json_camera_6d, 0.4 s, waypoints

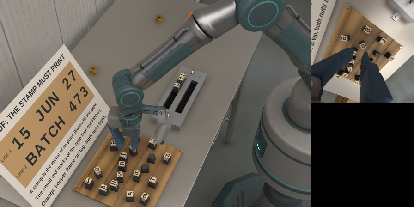R -69 123 1274, 1 65 76, 99 11 -10, 24. Base. Camera 1129, 0 -66 -76
{"arm": {"position": [-0.069, 0.123, 1.274], "rotation": [0.150, -0.750, 0.644, 0.989, 0.108, -0.104], "gripper": 0.024}, "base": [0.000, 0.000, 0.000]}

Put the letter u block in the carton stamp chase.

{"arm": {"position": [-0.089, 0.164, 1.267], "rotation": [0.132, -0.746, 0.652, 0.991, 0.098, -0.088], "gripper": 0.024}, "base": [0.000, 0.000, 0.000]}
